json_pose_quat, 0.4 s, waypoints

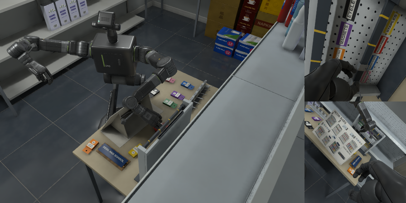R 409 -317 345, 2 8 -100, 27 96 8, 30, tips 15 37 124, 21 83 125, 0 83 126, -9 33 67, -19 34 61. L 546 372 211, -36 41 -84, -62 -78 -11, 25, tips 17 -52 120, 21 -94 126, 4 -89 125, -9 -33 67, -20 -34 60. Base. Camera 1397 462 1279, -69 -10 -71, -14 99 0
{"right": {"position": [0.409, -0.317, 0.345], "rotation": [0.004, 0.139, 0.989, 0.040], "gripper": 0.030, "thumb": [0.015, 0.037, 0.124], "index": [0.021, 0.083, 0.125], "middle": [0.000, 0.083, 0.126], "ring": [-0.009, 0.033, 0.067], "little": [-0.019, 0.034, 0.061]}, "left": {"position": [0.546, 0.372, 0.211], "rotation": [0.142, -0.910, 0.301, 0.247], "gripper": 0.025, "thumb": [0.017, -0.052, 0.120], "index": [0.021, -0.094, 0.126], "middle": [0.004, -0.089, 0.125], "ring": [-0.009, -0.033, 0.067], "little": [-0.020, -0.034, 0.060]}, "base": [0.000, 0.000, 0.000]}

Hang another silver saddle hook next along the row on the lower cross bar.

{"right": {"gripper": 0.029, "thumb": [0.015, 0.038, 0.124], "index": [0.022, 0.083, 0.125], "ring": [-0.009, 0.032, 0.068], "little": [-0.019, 0.034, 0.060]}, "left": {"position": [0.536, 0.367, 0.213], "rotation": [0.018, -0.977, 0.165, 0.135], "gripper": 0.026, "middle": [0.004, -0.089, 0.126], "ring": [-0.009, -0.032, 0.067], "little": [-0.019, -0.034, 0.060]}}
